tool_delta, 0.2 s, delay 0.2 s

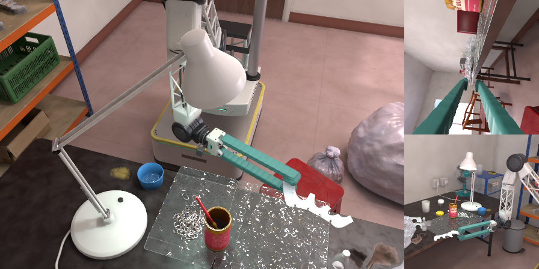R 271 874 636, 79 0 -61, 0 100 0, 32. Camera 1578, 0 72 70, 100 0 0

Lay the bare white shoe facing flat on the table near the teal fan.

R499500500500500500468
